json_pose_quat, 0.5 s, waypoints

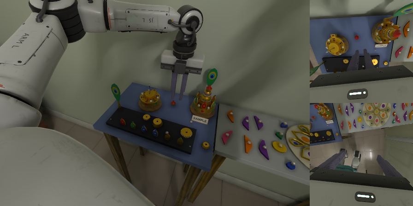R 404 -174 362, 0 0 -100, 0 -100 0, 128. L 517 245 89, 0 1 -100, 37 -93 -1, 19. Base. Head 38 43. Camera 135 52 437, 58 46 -68, 62 -78 0
{"right": {"position": [0.404, -0.174, 0.362], "rotation": [0.000, 1.000, 0.000, 0.000], "gripper": 0.128}, "left": {"position": [0.517, 0.245, 0.089], "rotation": [0.003, -0.982, -0.190, -0.002], "gripper": 0.019}, "base": [0.000, 0.000, 0.000], "head": [0.671, 0.746]}

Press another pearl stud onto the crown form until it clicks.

{"right": {"position": [0.404, -0.175, 0.362]}, "left": {"position": [0.513, 0.165, 0.032], "rotation": [-0.001, -0.997, -0.080, -0.001]}}
